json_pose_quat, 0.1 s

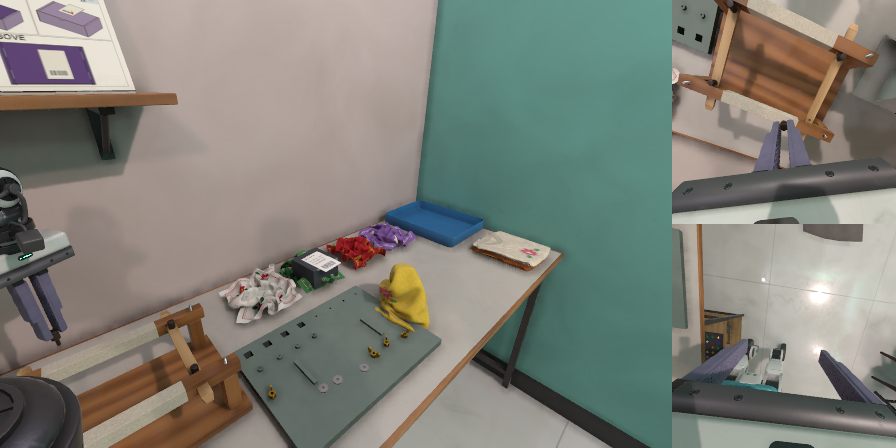R 415 -145 416, 0 0 -100, 0 -100 0, 128. L 33 724 220, 0 0 -100, -86 -50 0, 12. Base. Head 49 24. Camera 130 69 615, 60 69 -41, 75 -66 0
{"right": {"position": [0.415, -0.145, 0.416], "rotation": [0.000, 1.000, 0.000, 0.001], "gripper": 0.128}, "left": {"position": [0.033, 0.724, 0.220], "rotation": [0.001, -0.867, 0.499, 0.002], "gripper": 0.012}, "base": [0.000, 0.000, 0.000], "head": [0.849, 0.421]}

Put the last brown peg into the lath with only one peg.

{"right": {"position": [0.416, -0.145, 0.416], "rotation": [0.000, 1.000, 0.000, 0.000]}, "left": {"position": [0.034, 0.724, 0.220], "rotation": [0.000, -0.867, 0.499, 0.003], "gripper": 0.000}, "base": [-0.042, 0.000, -0.001]}
